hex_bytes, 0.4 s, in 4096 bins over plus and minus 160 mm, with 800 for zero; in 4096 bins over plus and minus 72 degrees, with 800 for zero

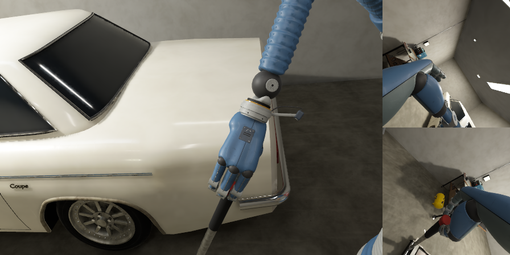R 23 677 728, -35 92 17, -38 3 -93, 31, tips 29 46 197, 37 107 200, 7 100 198, -22 100 194. L 323 434 363, -61 -15 77, 77 11 63, 154, tips 26 17 196, 37 -167 199, 7 -168 200, -22 -169 194. Camera 1733, -8 53 85, 99 15 0

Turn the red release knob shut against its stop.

80480E7FC8017FEB38E41800800800800800800800800800800800800803804802800800800000800800800800800800800800800800800800
